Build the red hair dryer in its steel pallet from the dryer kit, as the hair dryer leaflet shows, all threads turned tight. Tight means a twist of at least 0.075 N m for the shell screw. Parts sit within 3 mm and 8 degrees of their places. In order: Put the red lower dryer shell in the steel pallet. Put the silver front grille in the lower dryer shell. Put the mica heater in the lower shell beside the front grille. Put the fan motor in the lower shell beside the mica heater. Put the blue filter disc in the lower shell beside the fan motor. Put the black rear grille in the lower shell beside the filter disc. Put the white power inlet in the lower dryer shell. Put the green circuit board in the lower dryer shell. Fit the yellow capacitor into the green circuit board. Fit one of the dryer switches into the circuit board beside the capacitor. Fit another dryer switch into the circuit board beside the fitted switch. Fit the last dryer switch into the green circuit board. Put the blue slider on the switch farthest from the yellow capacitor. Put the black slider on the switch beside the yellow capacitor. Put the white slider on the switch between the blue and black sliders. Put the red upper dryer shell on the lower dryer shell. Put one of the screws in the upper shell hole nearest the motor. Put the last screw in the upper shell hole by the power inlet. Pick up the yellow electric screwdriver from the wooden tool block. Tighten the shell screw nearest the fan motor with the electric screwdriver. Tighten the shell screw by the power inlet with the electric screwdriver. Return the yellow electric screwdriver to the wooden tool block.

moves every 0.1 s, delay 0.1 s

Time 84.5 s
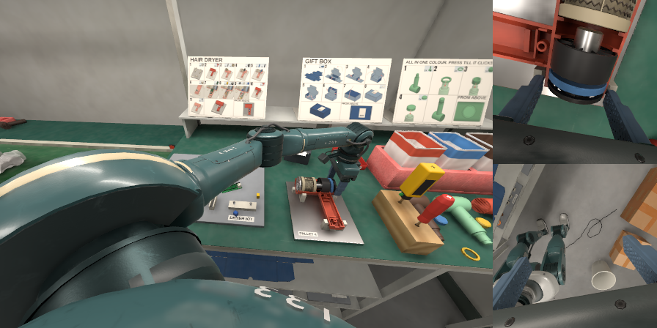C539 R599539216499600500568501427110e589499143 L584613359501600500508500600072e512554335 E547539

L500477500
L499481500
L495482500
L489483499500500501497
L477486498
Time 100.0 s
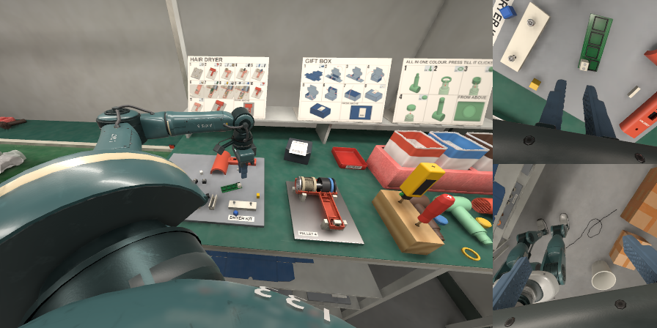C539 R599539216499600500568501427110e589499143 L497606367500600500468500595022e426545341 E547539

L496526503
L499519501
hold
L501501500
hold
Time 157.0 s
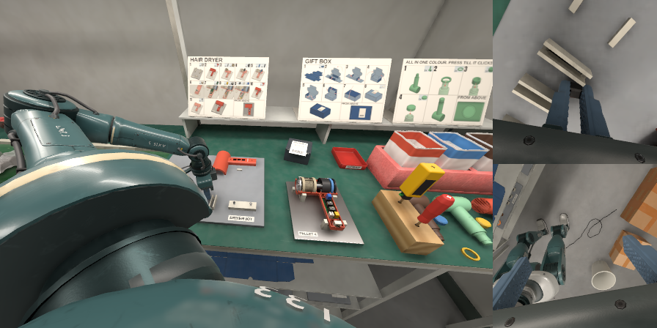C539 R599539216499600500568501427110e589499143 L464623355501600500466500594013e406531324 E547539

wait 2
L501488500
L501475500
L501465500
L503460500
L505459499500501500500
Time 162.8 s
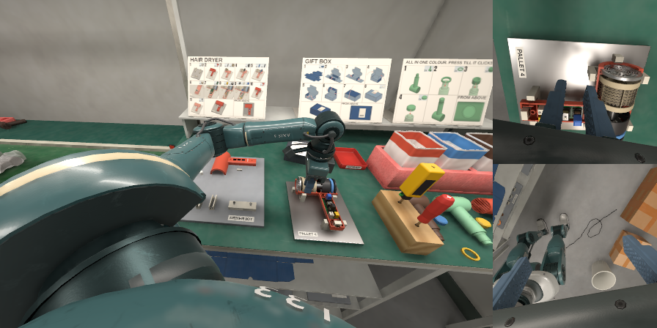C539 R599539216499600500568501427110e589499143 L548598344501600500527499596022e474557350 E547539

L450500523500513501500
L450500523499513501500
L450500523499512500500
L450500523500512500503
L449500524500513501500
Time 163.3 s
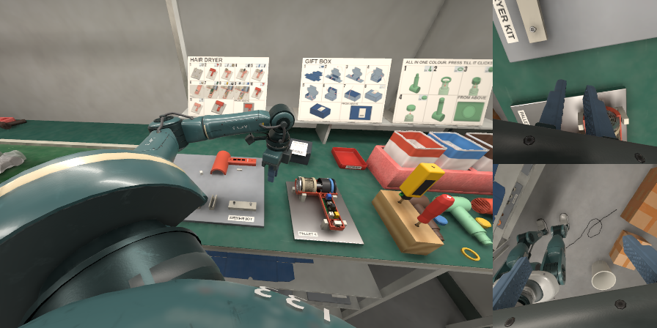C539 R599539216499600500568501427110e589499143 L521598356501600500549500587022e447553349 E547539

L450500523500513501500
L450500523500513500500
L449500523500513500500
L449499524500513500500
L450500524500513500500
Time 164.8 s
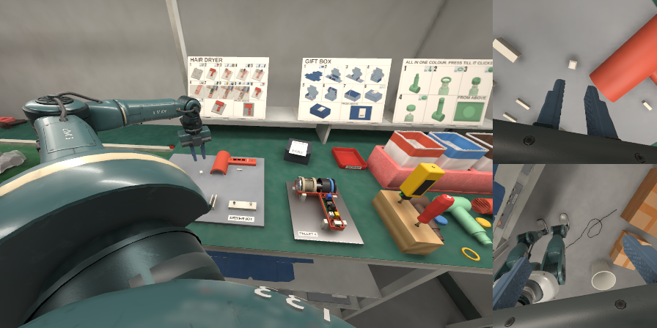C539 R599539216499600500568501427110e589499143 L452604389500600500590500543025e410535329 E547539

L500529499
L500523500
L500513500
hold
hold
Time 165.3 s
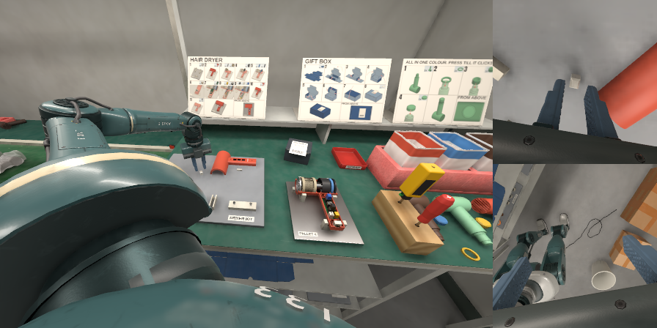C539 R599539216499600500568501427110e589499143 L451617389500600500590500543025e412537331 E547539

L500500500
L500501500
L499507500500501499500
L499512500
L500514500501500499500
L500513500
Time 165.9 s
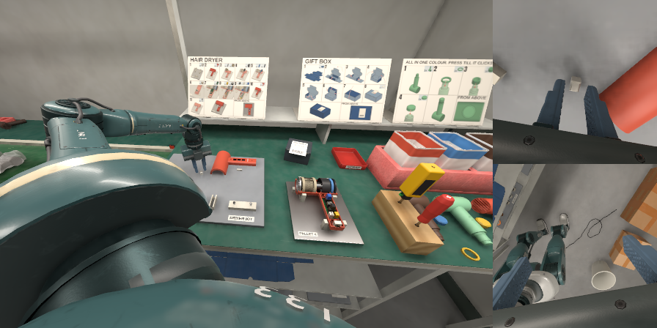C539 R599539216499600500568501427110e589499143 L451620389501600500591499542025e412537331 E547539

L500508500500500500500
hold
hold
hold
L500500500500500500475
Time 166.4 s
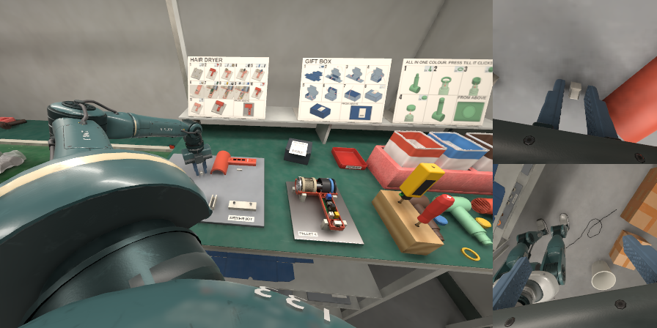C539 R599539216499600500568501427110e589499143 L451623389501600500590499543025e413538332 E547539

hold
hold
hold
hold
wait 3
L500487500
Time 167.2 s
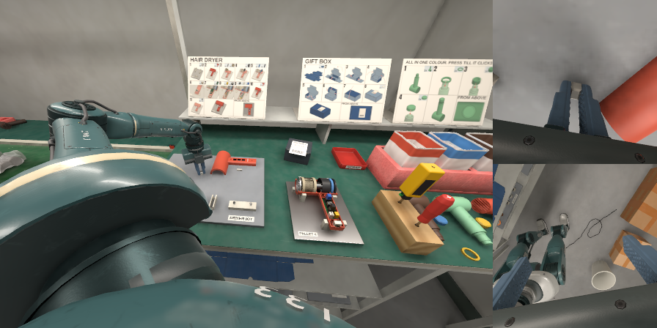C539 R599539216499600500568501427110e589499143 L451623389501600500590499543011e413538332 E547539

L500474500
L501464500
L503459499e491497492
L504457498e494497493
L507460497e496498496
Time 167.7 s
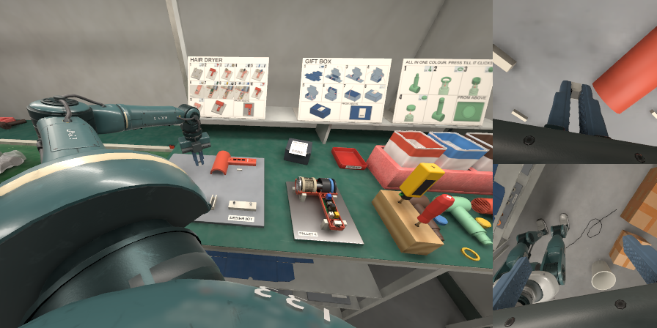C539 R599539216499600500568501427110e589499143 L452607389501600501590499543011e410535329 E547539

L517470493500502500500
L529480489500504500500
L541490483500505500500
L548497480500506500500
L553500479500507500500
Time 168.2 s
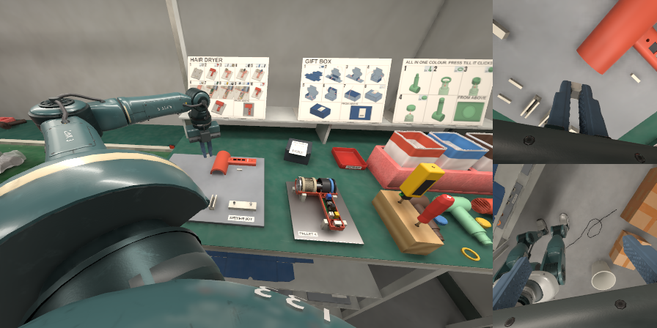C539 R599539216499600500568501427110e589499143 L466595383501600501593499537011e410536329 E547539

L553501479499507500500
L554501478499506500500
L553500478500506499500
L553500478500507499500
L553500478500507500500
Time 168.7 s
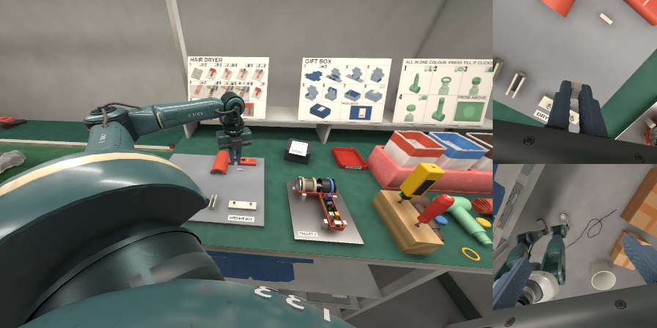C539 R599539216499600500568501427110e589499143 L494595371501600500597499526011e423544339 E547539

L554501478500507500500
L553500478500507499500
L552500478500507499500
L552500478500507500500
L553501478500507500500e552506509
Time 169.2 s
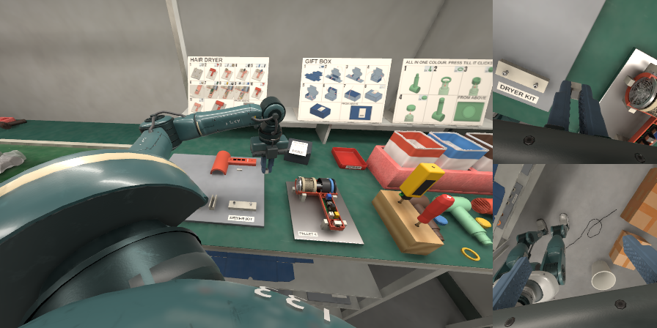C539 R599539216499600500568501427110e589499143 L522595359501600500599499513011e445552348 E547539

L553501478500507500500e551505505
L553500478500507499500
L553500478500507499500
L553500478500506500500
L551500479501506500500
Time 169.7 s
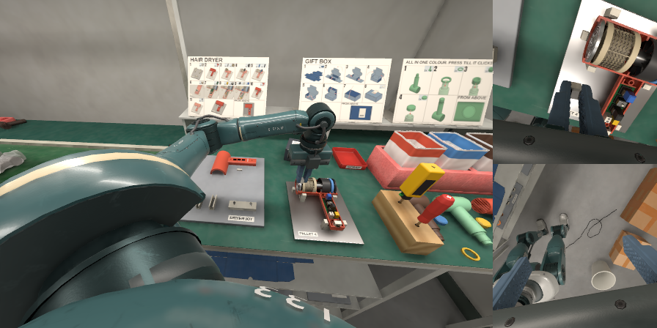C539 R599539216499600500568501427110e589499143 L550595347501600500600499500011e473556350 E547539

L545501481501506499500
L537504484500505499500
L529512488500503499500
L522521491500502499500
L511525496
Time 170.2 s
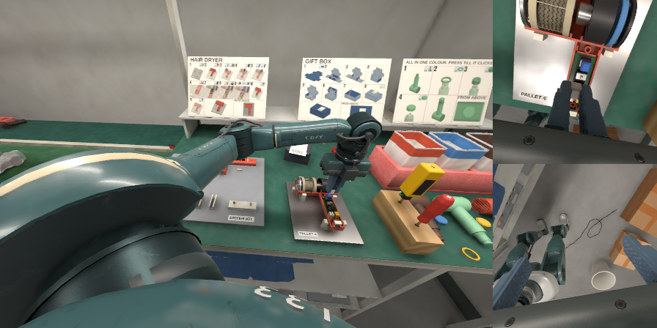C539 R599539216499600500568501427110e589499143 L570599339501600500600499492011e495556345 E547539

L503522499
L500514500
hold
hold
hold
L499505499500500501500
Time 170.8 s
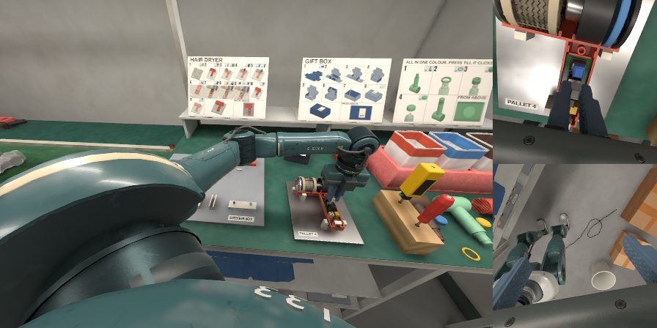C539 R599539216499600500568501427110e589499143 L572606338502600500600498492011e496560343 E547539

L499509499499499502500
L500509499
L500506500
L500504500
hold
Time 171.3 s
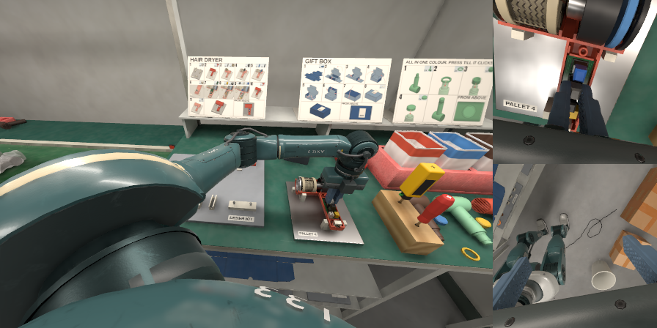C539 R599539216499600500568501427110e589499143 L572610338500600499600500493011e497561342 E547539

hold
hold
L500500500500500500510
L500500500500500500509
hold
hold
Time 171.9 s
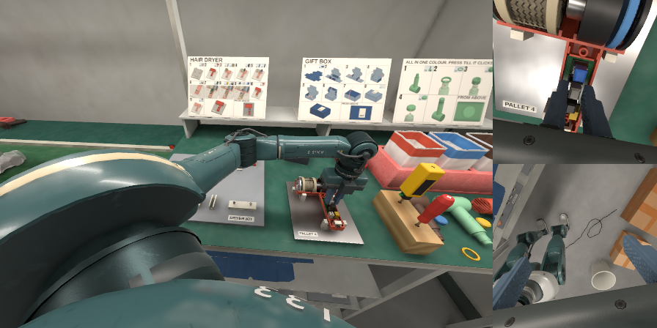C539 R599539216499600500568501427110e589499143 L572610338500600499600500493020e497561342 E547539

L500495500
L500486500
L500482500
L499485501
L495486504500498500500
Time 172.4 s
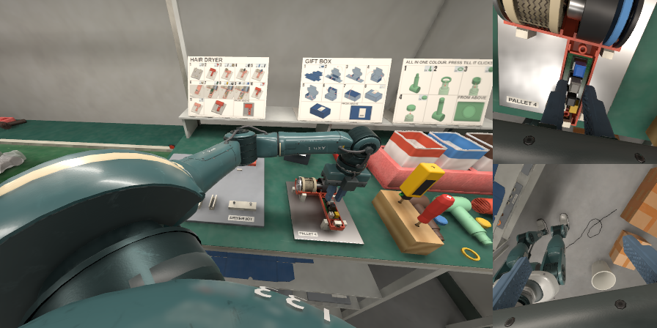C539 R599539216499600500568501427110e589499143 L572605338500600499600500493020e497559343 E547539

L488483510500495500500
L479485517500491500505
L471491524500486500500
L465497529500482500505
L460499533500479501500
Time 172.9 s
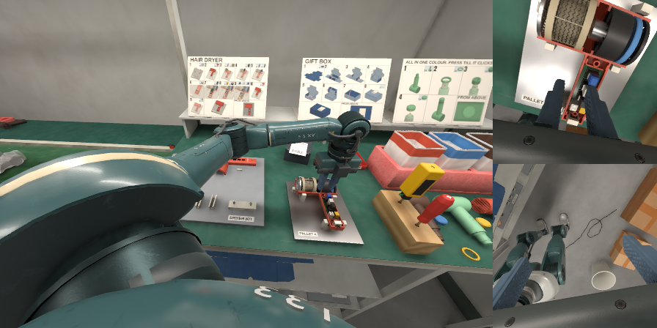C539 R599539216499600500568501427110e589499143 L564598345500600500600500505025e489556347 E547539

L458500534500478501504
L458500535500478501500
L458500535500478500504
L458500535500478500500
L458501534500478501505
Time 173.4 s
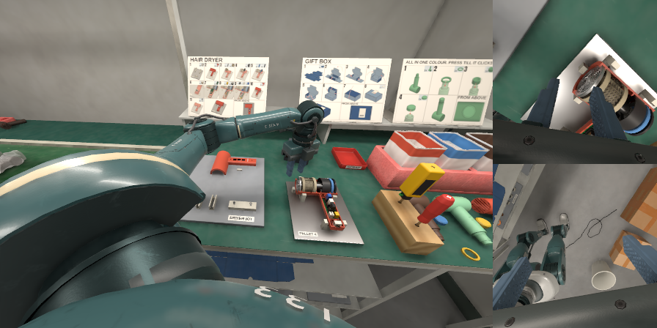C539 R599539216499600500568501427110e589499143 L542598363500600499590500544038e469555351 E547539

L458500534501478501500
L458500535501478501504
L458500535500478500500
L458500535500478500505
L458500534501478500500
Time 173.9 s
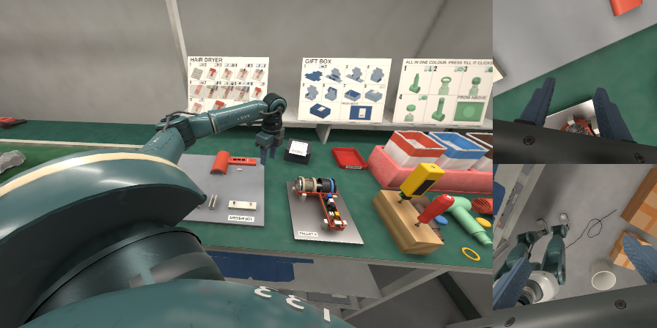C539 R599539216499600500568501427110e589499143 L520598381500600499565501576047e452553350 E547539

L458500534501478501504
L458500535500478501500
L459500534500479500504
L462500531501480500500
L467503526501483501500
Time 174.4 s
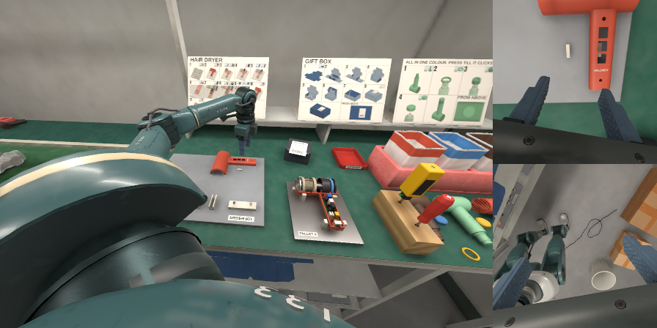C539 R599539216499600500568501427110e589499143 L498598399500600499531501595060e444551348 E547539

L473508522501487501500
L481516516501492500500
L489525510500496500500
L495528504
L499526501
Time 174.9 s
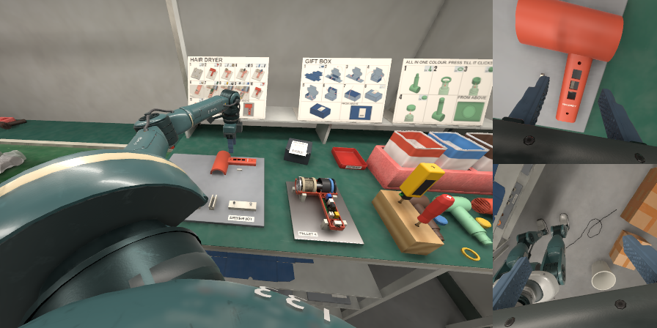C539 R599539216499600500568501427110e589499143 L486604410500600500510500599060e443551348 E547539

L499517500
L500508500
hold
hold
hold
L500507501501499499500
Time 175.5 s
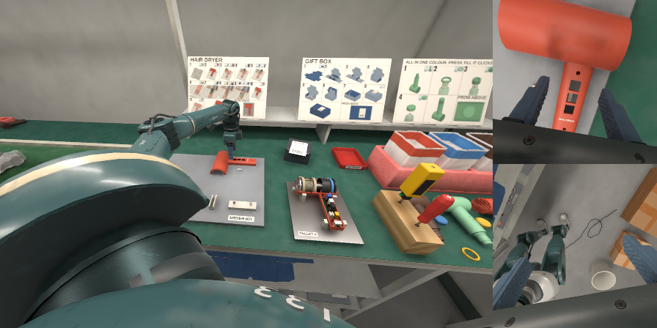C539 R599539216499600500568501427110e589499143 L485612410500600500510500599060e443554348 E547539

L500515502
L500520501501499499500
L501521500
L500520500
L500516500
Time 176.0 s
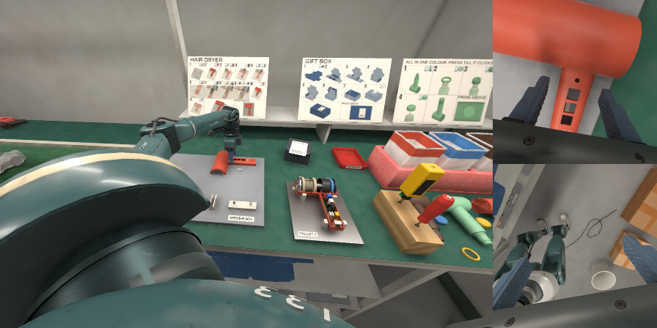C539 R599539216499600500568501427110e589499143 L485620410501600501509499600060e444556347 E547539

L500509500
hold
hold
L500500500500500500460
L500500500500500500460
L500500500500500500460
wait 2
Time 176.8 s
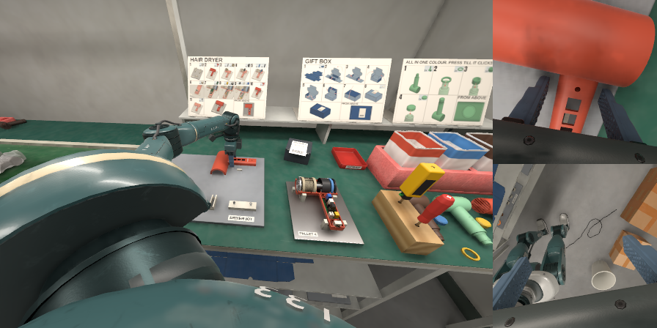C539 R599539216499600500568501427110e589499143 L485624410501600501509499600060e445558347 E547539

L500500500500500500460
L500500500500500500460
L500500500500500500490
L500500500500500500490
L500500500500500500490
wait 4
L500488500
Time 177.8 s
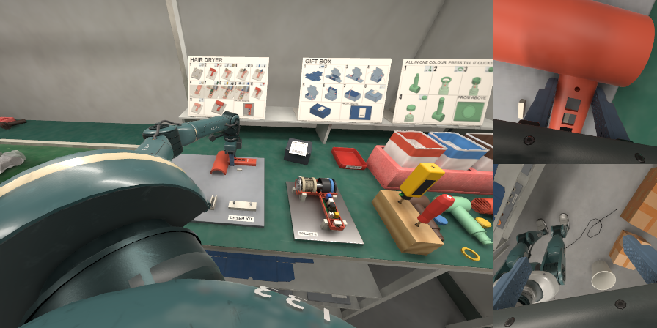C539 R599539216499600500568501427110e589499143 L485624410501600501509499600041e445558347 E547539

L501476500
L502466500
L502462498
L502459498
L504460497500501500500
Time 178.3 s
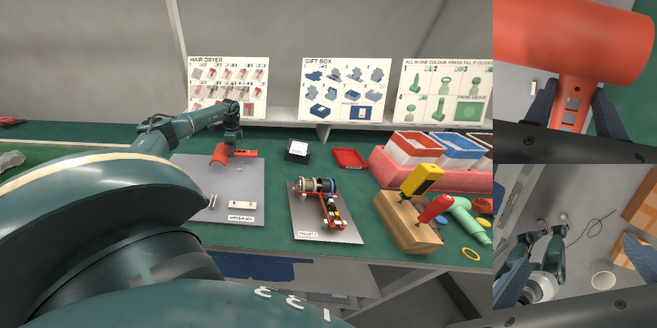C539 R599539216499600500568501427110e589499143 L486609410501600501509499600041e443554347 E547539

L511466493500504500500
L520474486499509500500
L530485478499515500500
L538495473500520500500
L542500469500522500500
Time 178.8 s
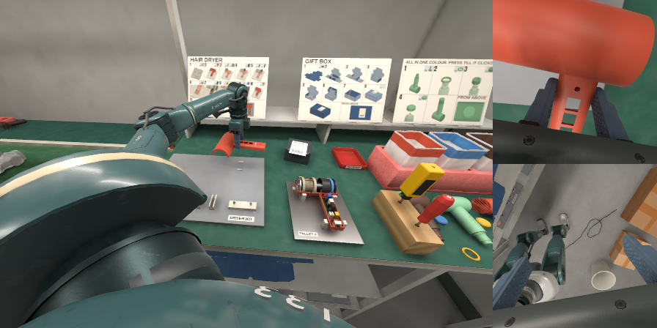C539 R599539216499600500568501427110e589499143 L496596403501600501525499597041e443550348 E547539

L544501468499523500500
L545500467499524500500
L545500467500524500500
L545500467500523500500
L544500468500523500500
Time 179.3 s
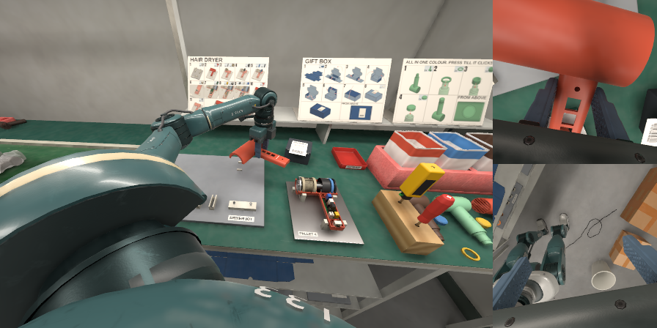C539 R599539216499600500568501427110e589499143 L519596386501600501563499578041e451552350 E547539

L545500467500523500500
L545500467500523500500
L545500467500524500500
L545500468500524500500
L544500468499523500500
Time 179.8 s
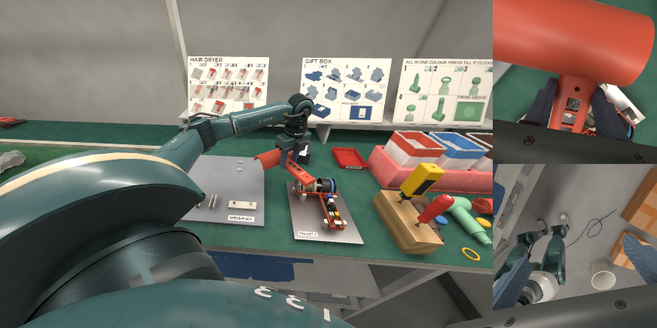C539 R599539216499600500568501427110e589499143 L542596368501600501590499544041e468555351 E547539

L544500467499523500500
L544499468500523499500
L542500470501522499500
L536503474500518500500
L528507479500514500500
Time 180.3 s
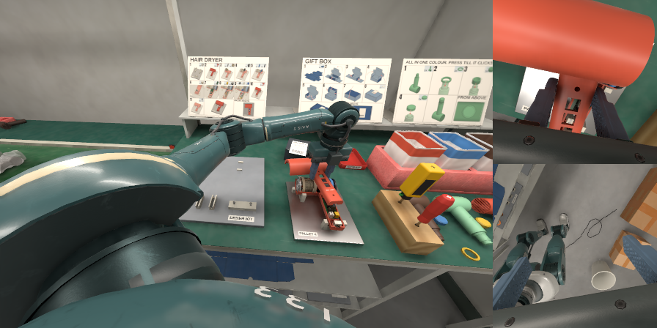C539 R599539216499600500568501427110e589499143 L565596352501600500600499504041e489555347 E547539

L520516486500509499500
L513524491500505499500
L505526495
L502522498
L500513500
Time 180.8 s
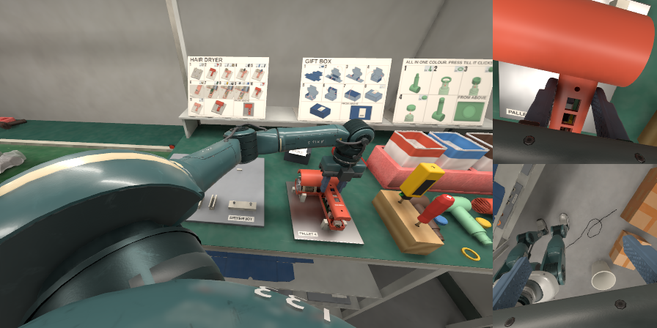C539 R599539216499600500568501427110e589499143 L573606346501600500600499493041e497558343 E547539

hold
hold
hold
L499504500
L499508499
L499510499
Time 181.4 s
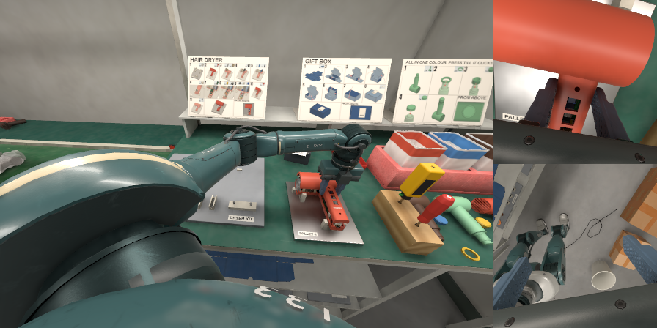C539 R599539216499600500568501427110e589499143 L573609346502600500600498493041e497560343 E547539

L500509500
L500508500
L500506500
hold
hold
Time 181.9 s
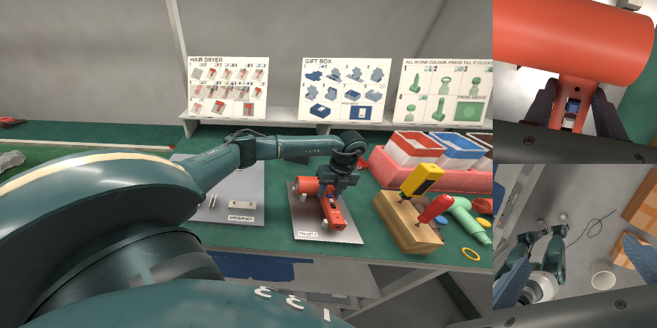C539 R599539216499600500568501427110e589499143 L573613346501600500600499493041e497561342 E547539

L500501500501500500510
L500501500501500500509
hold
hold
L500493500
